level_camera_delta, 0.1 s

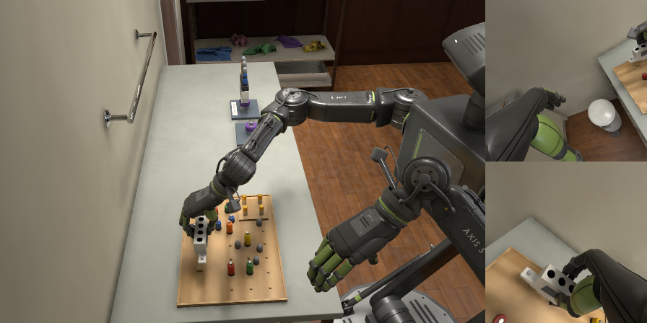R -119 826 774, -1 100 2, -100 -1 -7, 24, tips 15 27 124, 23 66 125, 5 66 125, -10 41 57, -22 41 51. L 173 614 488, 0 100 0, 96 0 28, 96, tips 15 12 123, 21 -106 124, 4 -106 125, -13 -107 122, -28 -104 102. Base. Camera 949, -1 61 79, 100 1 0

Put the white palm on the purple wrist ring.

R512480551500500500485t503533487i498482494m500484493r499501499l500501500 L500500501500500500500 B500500500
